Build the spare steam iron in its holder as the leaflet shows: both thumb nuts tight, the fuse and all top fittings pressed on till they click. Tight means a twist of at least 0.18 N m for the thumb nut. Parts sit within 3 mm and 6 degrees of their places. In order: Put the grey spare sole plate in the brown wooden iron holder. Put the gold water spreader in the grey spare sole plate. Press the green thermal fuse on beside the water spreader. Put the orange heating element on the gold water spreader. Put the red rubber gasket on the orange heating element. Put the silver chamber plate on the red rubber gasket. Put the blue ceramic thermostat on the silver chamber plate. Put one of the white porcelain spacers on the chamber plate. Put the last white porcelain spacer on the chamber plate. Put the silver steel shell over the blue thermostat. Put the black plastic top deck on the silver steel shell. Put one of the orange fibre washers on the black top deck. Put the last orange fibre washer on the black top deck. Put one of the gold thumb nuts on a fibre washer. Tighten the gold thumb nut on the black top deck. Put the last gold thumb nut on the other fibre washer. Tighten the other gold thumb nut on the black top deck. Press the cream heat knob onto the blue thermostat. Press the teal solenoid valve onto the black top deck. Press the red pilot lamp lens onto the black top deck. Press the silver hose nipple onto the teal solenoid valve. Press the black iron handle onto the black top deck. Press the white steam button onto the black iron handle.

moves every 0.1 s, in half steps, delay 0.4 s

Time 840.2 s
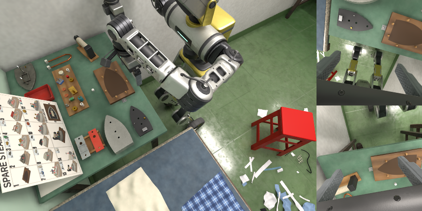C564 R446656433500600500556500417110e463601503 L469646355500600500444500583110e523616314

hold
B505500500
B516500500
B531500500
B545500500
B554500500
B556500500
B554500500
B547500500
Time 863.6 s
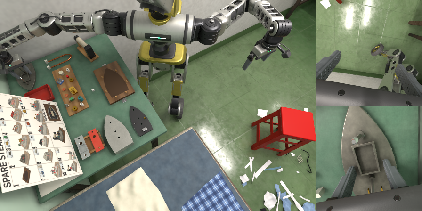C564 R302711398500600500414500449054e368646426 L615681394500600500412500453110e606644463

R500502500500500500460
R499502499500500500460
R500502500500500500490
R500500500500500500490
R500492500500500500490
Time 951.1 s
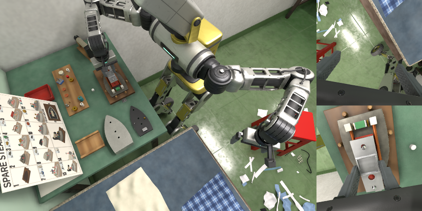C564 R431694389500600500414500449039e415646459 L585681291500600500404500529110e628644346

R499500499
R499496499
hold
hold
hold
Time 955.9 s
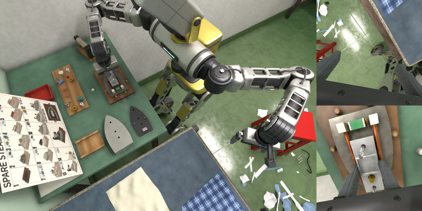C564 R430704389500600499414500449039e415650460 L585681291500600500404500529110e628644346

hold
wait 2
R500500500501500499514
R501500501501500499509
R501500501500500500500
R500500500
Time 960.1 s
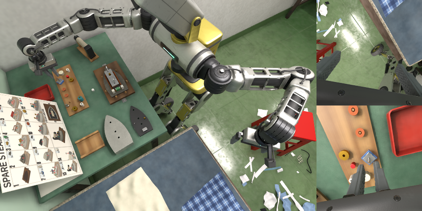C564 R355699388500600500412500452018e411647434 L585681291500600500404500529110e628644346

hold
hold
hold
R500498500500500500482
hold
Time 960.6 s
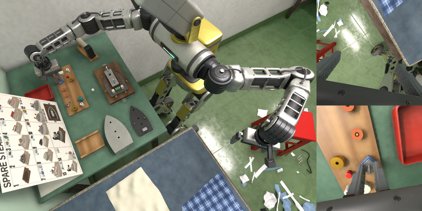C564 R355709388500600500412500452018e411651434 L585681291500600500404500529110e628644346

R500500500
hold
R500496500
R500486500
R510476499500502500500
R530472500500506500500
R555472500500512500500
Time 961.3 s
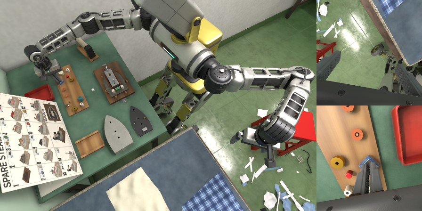C564 R355709388500600500412500452004e411651434 L585681291500600500404500529110e628644346

R579472500500518500500
R599474498499522499500
R610476498499524499500
R615480499501524499500
R615482499500524497500
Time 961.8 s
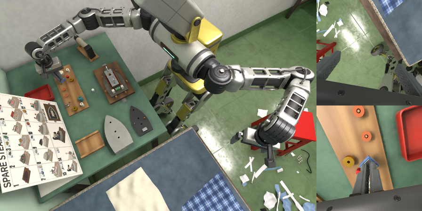C564 R362703388499600500410500456004e411649441 L585681291500600500404500529110e628644346

R615482499500524497500
R615482499500526497500
R613484498500526497500
R613486498501524499500e500490503
R605490498501522499500e496486493
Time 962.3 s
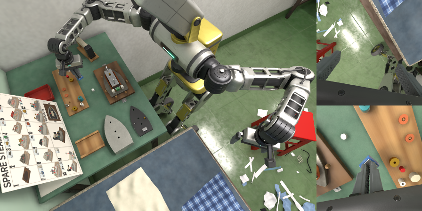C564 R391696388499600500403499476004e414648456 L585681291500600500404500529110e628644346

R591496497500520500500e496494487
R567504498500514497500
R540514498500508497500
R518514499
R507508499500502500500
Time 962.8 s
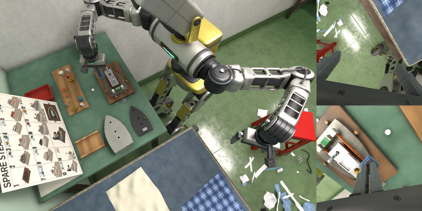C564 R419692388499600500400499497004e414646459 L585681291500600500404500529110e628644346

R501502499
hold
hold
R500502500
R499506501
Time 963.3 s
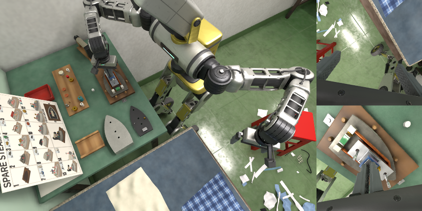C564 R432695387500600500400500507004e414647457 L585681291500600500404500529110e628644346

R499510501
R500510500
R500510500
R500508500
R500506500
R500506500
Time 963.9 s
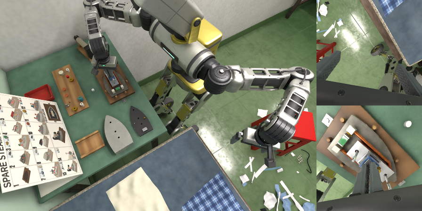C564 R431696387500600500400500507004e414648457 L585681291500600500404500529110e628644346

R500506500
R500506500
R500508500
R500508500
R500500500
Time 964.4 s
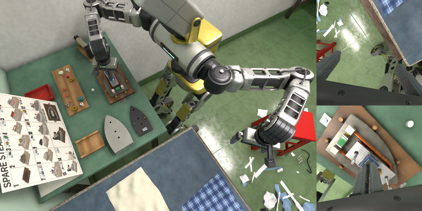C564 R431698387500600500400500507004e414649457 L585681291500600500404500529110e628644346

hold
hold
hold
hold
hold
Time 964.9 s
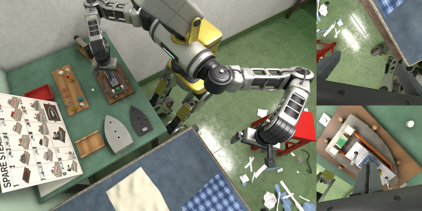C564 R431699387500600500400500507004e414649457 L585681291500600500404500529110e628644346

R500500500500500500514
R500500500500500500509
hold
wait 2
R500494500
R500484500
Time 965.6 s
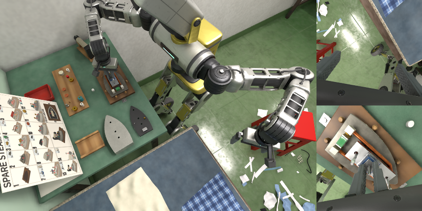C564 R431699387500600500400500507013e414649457 L585681291500600500404500529110e628644346

R500470500
R500456500
R492460491
R479474481
R463490463
R445502447500502500500
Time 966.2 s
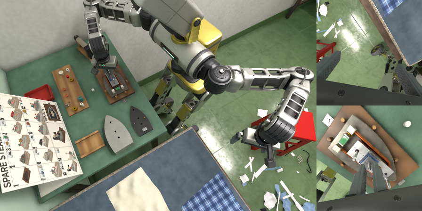C564 R431695387500600500400500507013e414648457 L585681291500600500404500529110e628644346

R430512434
R422518425500502500500
R419522422
R419524422499504501500e497500429
R425522428
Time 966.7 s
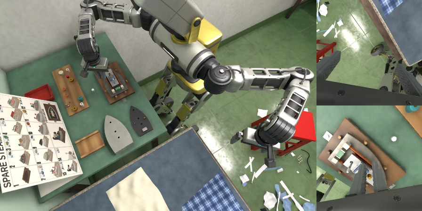C564 R422689378500600500400500508013e412646450 L585681291500600500404500529110e628644346

R433518437
R449516452
R466510466
R481506482500502503500
R492502494
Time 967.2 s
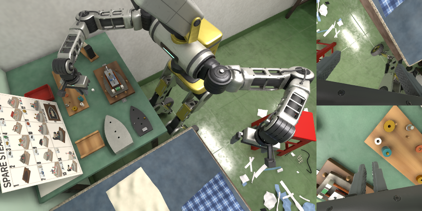C564 R401695358501600500400501510013e411647430 L585681291500600500404500529110e628644346

hold
hold
R500516500500500500515
R500532500
R500550500
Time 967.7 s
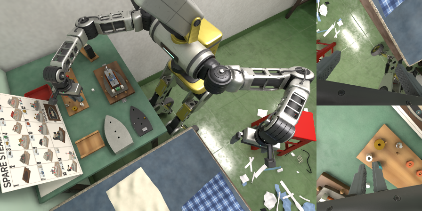C564 R394697351500600501401500511013e412648421 L585681291500600500404500529110e628644346

R500556500
R500548500
R503532500
R503516500
hold
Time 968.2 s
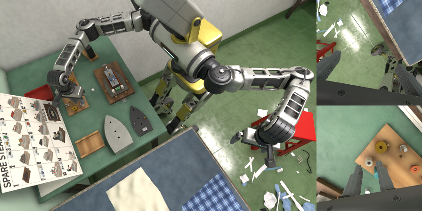C564 R394705351500600501401500511028e412650421 L585681291500600500404500529110e628644346

hold
hold
R499500499499500499472
hold
R500500500
hold
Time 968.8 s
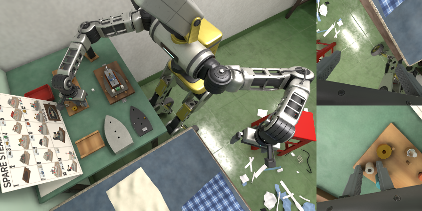C564 R394711351500600501401500511028e412654421 L585681291500600500404500529110e628644346

R500492500
R499482501
R501468501
R506456503500498500500
R518450513500494500500
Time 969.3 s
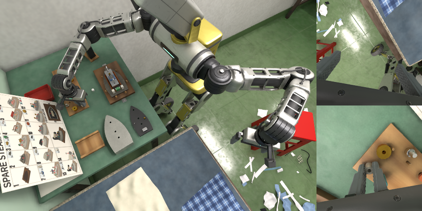C564 R394711351500600500401500511014e412654421 L585681291500600500404500529110e628644346

R541452530500488500500
R566456545500480500500
R586456557501474499500
R597458565501472499500
R600460568501470499500
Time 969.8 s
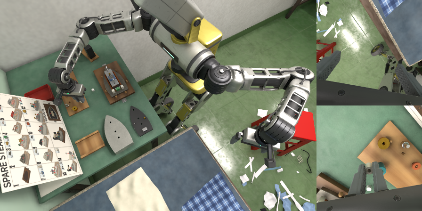C564 R396702353500600500400500509014e412650423 L585681291500600500404500529110e628644346

R597466568501470499500
R590474561501472499500
R573486549501478499500
R550500533500486497500
R528506518500492497500e502496514
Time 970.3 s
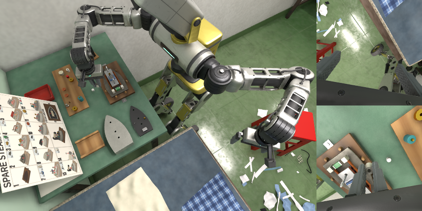C564 R421689370499600499402499482014e411646439 L585681291500600500404500529110e628644346

R511504506
hold
hold
hold
R500504500
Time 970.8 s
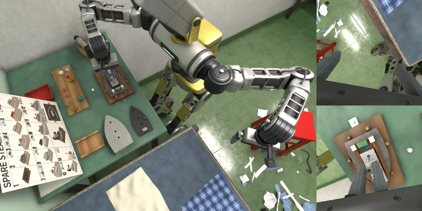C564 R436687380500600499405500467014e412645447 L585681291500600500404500529110e628644346

R500506500
R500508503
R499510501
R500510500
R500508500
R500508500
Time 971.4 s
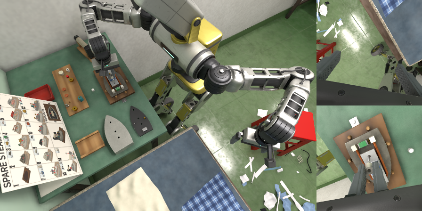C564 R436688380500600499405500467014e412645447 L585681291500600500404500529110e628644346

R500508500
R500508500
R500510500
R500510500
R500510500
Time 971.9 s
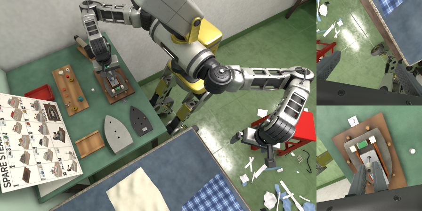C564 R436690380500600499405500467014e412646448 L585681291500600500404500529110e628644346

R500512500
R500512500
R500510500
R500510500
R500512500
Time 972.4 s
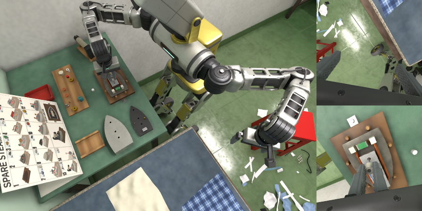C564 R436693380500600499405500467014e412647448 L585681291500600500404500529110e628644346

R500512500
R500512500
R500510500
R500510500
R500512500
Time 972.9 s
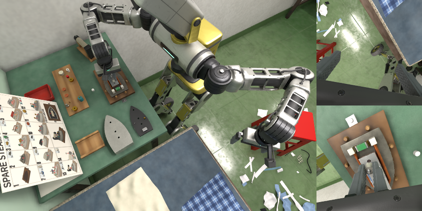C564 R436696380500600499405500467014e412649448 L585681291500600500404500529110e628644346

R500512500
R500510500
R500510500
R500508500
R500508500
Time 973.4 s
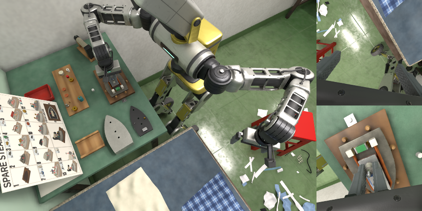C564 R436699380500600500405500467014e412650448 L585681291500600500404500529110e628644346

R500508500
R500500500
hold
hold
hold
hold
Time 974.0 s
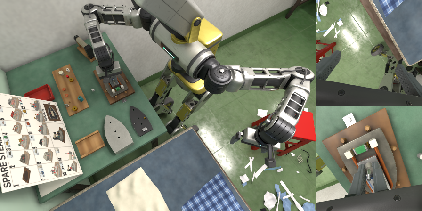C564 R436701380500600499405500467014e412651449 L585681291500600500404500529110e628644346

hold
R500500500500500500514
R500500500500500500510
hold
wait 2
R500492500
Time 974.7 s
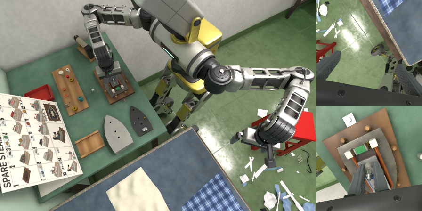C564 R436701380500600499405500467028e412651448 L585681291500600500404500529110e628644346

R500480500
R500462500
R500446500
R494446503503498500500
R486458505503494500500
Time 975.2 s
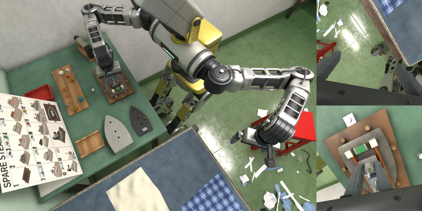C564 R436700380500600499405500467024e412651448 L585681291500600500404500529110e628644346

R463476513500486500500
R437492523500476500500
R413504533500468500500
R395510538500462500500
R388514542500458500500
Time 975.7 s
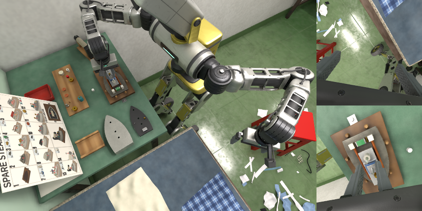C564 R434688381500600500407500464024e412646448 L585681291500600500404500529110e628644346

R388518542500458500500
R388520542500458500500
R388518542500456503500
R388518542500456503500e501496504
R388520542500458500500
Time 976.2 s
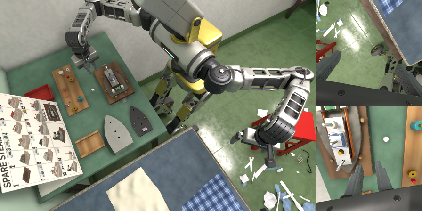C564 R407690391501600500424501435024e415647460 L585681291500600500404500529110e628644346

R395518538500460500500
R408516531500464503500
R430512522500472503500
R451508515501482501500
R474504508501490501500
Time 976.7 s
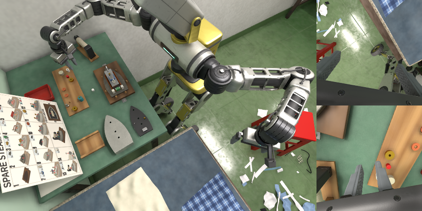C564 R379694401501600500452500413024e416648463 L585681291500600500404500529110e628644346

hold
hold
hold
hold
R499516499499500501504
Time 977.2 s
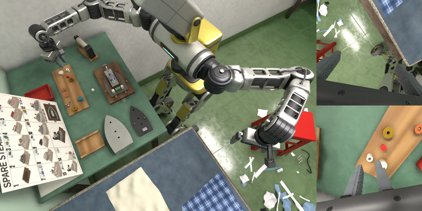C564 R363697407501600500473501404024e414648457 L585681291500600500404500529110e628644346

R499532499
R499550501
R500556500
R500548500
R500532500
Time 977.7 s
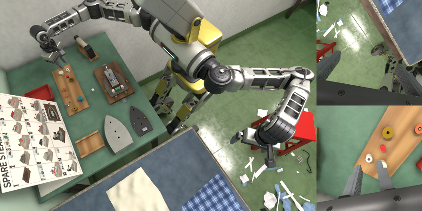C564 R363699407500600500473500404028e414649457 L585681291500600500404500529110e628644346

R500516500
hold
hold
hold
R500498500500500500472
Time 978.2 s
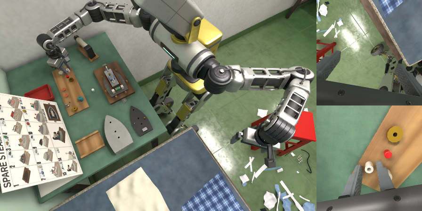C564 R362711407500600500473500404028e414653457 L585681291500600500404500529110e628644346

hold
hold
hold
R500494500
R500486500
R504474499
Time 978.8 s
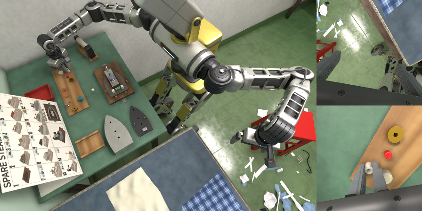C564 R362711407500600500473500404014e414653457 L585681291500600500404500529110e628644346

R514464498
R534460495500502500500
R561460492
R585460491501504499500
R601460488
R609462485499504499500
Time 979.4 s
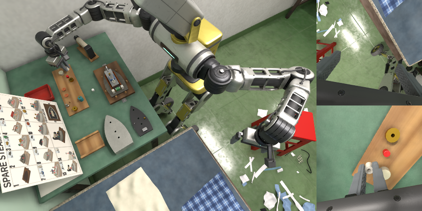C564 R364706407500600500472500404014e415651458 L585681291500600500404500529110e628644346

R614464487499506499500
R614466487500506497500
R614468487500504497500
R608472487501504499500e500486503
R598478488501504499500
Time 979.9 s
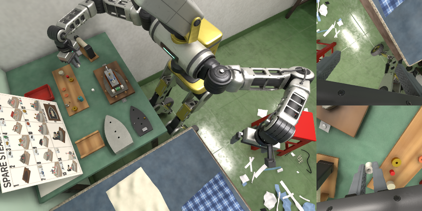C564 R387695404499600500470499405014e419648469 L585681291500600500404500529110e628644346

R580490488500504497500
R554502493
R528508495
R511506498
hold
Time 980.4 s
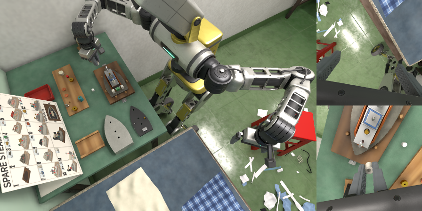C564 R417686401499600500465500406014e420645471 L585681291500600500404500529110e628644346

hold
hold
R500504500
R500508500
R500510500
R499510499
